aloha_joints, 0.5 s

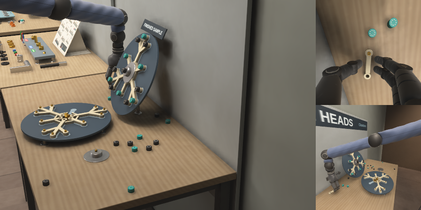R joints 73 15 -86 24 -75 -5 -40, 1003 -309 36, -2 2 -100, -74 67 3, 30, tips 0 -27 177, 15 25 178, -15 25 178. Torso joints 897. Base. Camera -595 -1781 822, 73 56 -39, 60 -80 -2
[1.267, 0.269, -1.509, 0.422, -1.309, -0.079, -0.701, 0.20, 0.000, -0.027, 0.177, 0.015, 0.025, 0.178, -0.015, 0.025, 0.178, 0.897, 0.000, 0.000, 0.000]

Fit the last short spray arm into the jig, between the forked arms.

[1.256, 0.213, -1.534, 0.300, -1.282, -0.044, -0.759, 0.20, 0.000, -0.027, 0.177, 0.015, 0.025, 0.178, -0.015, 0.025, 0.178, 0.897, 0.000, 0.000, 0.000]
